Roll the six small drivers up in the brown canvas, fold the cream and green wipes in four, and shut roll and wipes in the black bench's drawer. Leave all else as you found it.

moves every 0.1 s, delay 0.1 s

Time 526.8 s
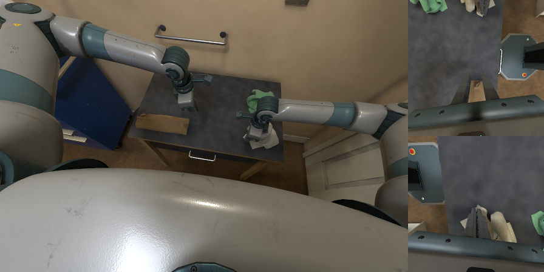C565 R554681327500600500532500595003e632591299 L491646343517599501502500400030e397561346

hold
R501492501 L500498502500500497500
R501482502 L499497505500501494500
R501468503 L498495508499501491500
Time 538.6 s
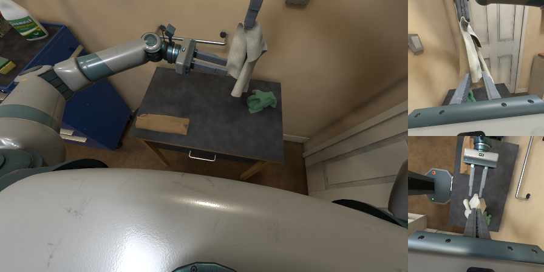C565 R530567364491600502515499599003e607523323 L521602364597517485485500401034e383590330

L501499499500502501500
L502499498500506501500
L502500498500511500500
L502500498500515500500
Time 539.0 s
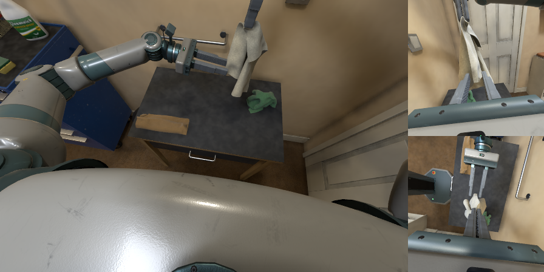C565 R530567364491600502515499599003e607523323 L521602364597518482482500402034e384590330

L502500497500518500500e531502519
L502499497500520500500
L502499497500521500500
L501499497500521500500
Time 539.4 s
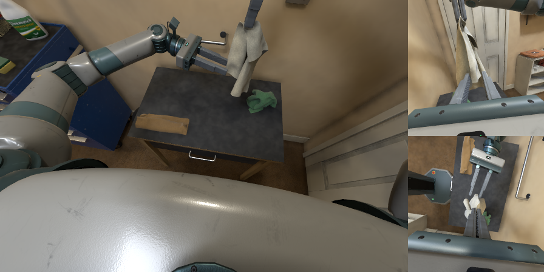C565 R530567364491600502515499599003e607522323 L522602363592518464464500407034e392591335

L501499497500521500500e548501520
L500500497500522500500
L500500497500522500500
L500499497500521500500
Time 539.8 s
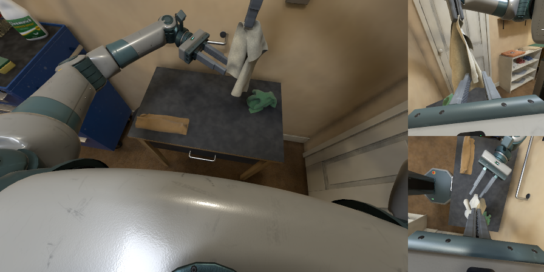C565 R530567364491600502515499599003e607522323 L522602363580517442442500419034e407591342

L500499497500521501500
L499499498500521501500
L499500498500519501500
L499500498501516500500
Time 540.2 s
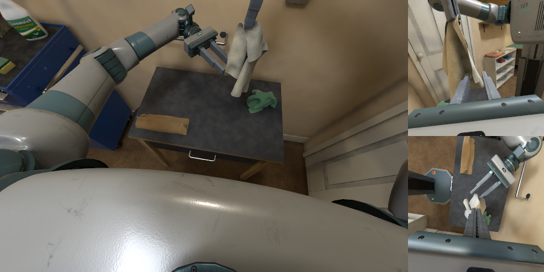C565 R530567364491600502515499599003e607522323 L521603363561517423421499438034e428587349

L499499498501511500500
hold
L499499498
hold
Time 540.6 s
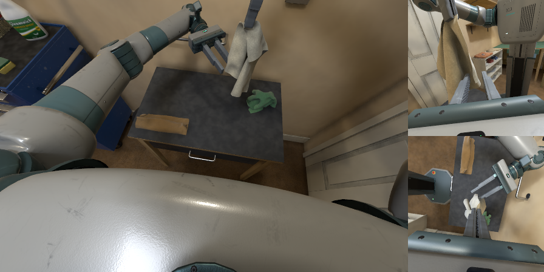C565 R530567364491600502515499599003e607522323 L521603363551517416415500448034e436585350

hold
hold
hold
hold
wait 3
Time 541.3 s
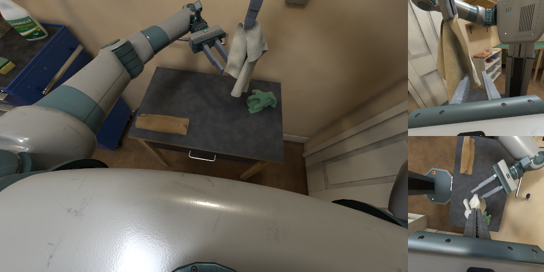C565 R530567364491600502515499599003e607522323 L521603363551517416414500448034e436585350

L500499498500500500494
hold
L500499498500500500495
hold
L500499497500500500494
